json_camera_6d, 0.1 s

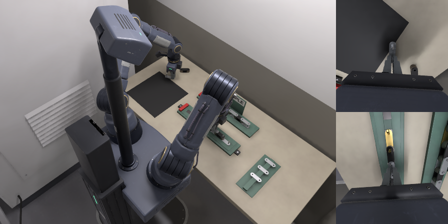R 224 76 1448, -1 62 79, 73 -53 43, 6. L 29 -205 1704, -1 62 78, 32 -74 59, 4. Base. Camera 1225, 1 -62 -78
{"right": {"position": [0.224, 0.076, 1.448], "rotation": [-0.685, -0.576, 0.446, 0.729, -0.534, 0.429], "gripper": 0.006}, "left": {"position": [0.029, -0.205, 1.704], "rotation": [-0.949, -0.253, 0.190, 0.316, -0.740, 0.593], "gripper": 0.004}, "base": [0.000, 0.000, 0.000]}

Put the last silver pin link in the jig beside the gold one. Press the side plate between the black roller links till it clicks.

{"right": {"position": [0.224, 0.086, 1.459], "rotation": [-0.684, -0.576, 0.447, 0.729, -0.530, 0.432], "gripper": 0.008}, "left": {"position": [0.030, -0.206, 1.704], "rotation": [-0.948, -0.254, 0.190, 0.317, -0.740, 0.593], "gripper": 0.000}, "base": [0.000, 0.000, 0.000]}
